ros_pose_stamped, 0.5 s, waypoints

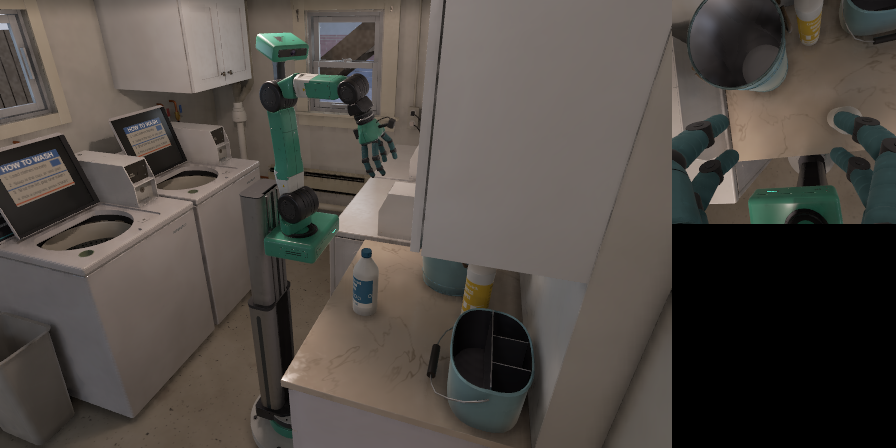R 383 -35 482, 37 12 -92, -12 -98 -18, 92, tips 18 -56 147, 18 52 147, -18 52 147, -18 -52 147. Camera 666 -1264 909, -30 84 -45, 94 34 -1
pose: {position: {x: 0.3832, y: -0.0350, z: 0.4820}, orientation: {x: -0.977, y: 0.074, z: -0.183, w: 0.076}}
gripper: {position: 0.0923}
thumb: {thumb_x: 0.0184, thumb_y: -0.0563, thumb_z: 0.1466}
index: {index_x: 0.0184, index_y: 0.0520, index_z: 0.1467}
middle: {middle_x: -0.0184, middle_y: 0.0520, middle_z: 0.1466}
ring: {ring_x: -0.0184, ring_y: -0.0520, ring_z: 0.1466}

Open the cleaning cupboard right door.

pose: {position: {x: 0.4136, y: -0.0655, z: 0.4981}, orientation: {x: -0.921, y: 0.200, z: -0.279, w: 0.184}}
gripper: {position: 0.0579}
thumb: {thumb_x: 0.0184, thumb_y: -0.0409, thumb_z: 0.1465}
index: {index_x: 0.0184, index_y: 0.0306, index_z: 0.1466}
middle: {middle_x: -0.0184, middle_y: 0.0306, middle_z: 0.1466}
ring: {ring_x: -0.0184, ring_y: -0.0306, ring_z: 0.1466}
